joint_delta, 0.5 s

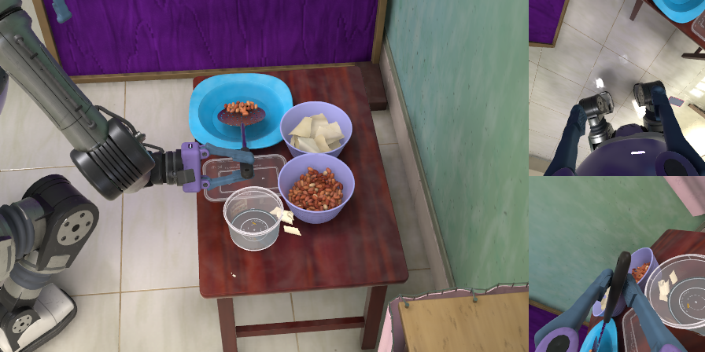R joints 3 51 -68 85 -52 -91 26, 349 -508 146, 71 -70 -6, -32 -24 -92, 13. L joints 65 9 -89 111 66 -96 101, 307 -27 314, 0 0 -100, 0 -100 0, 100. Torso joints 41. Camera -345 -1166 1271, 48 42 -77, 65 -76 -2

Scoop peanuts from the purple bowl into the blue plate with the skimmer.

R543544500638539446241487
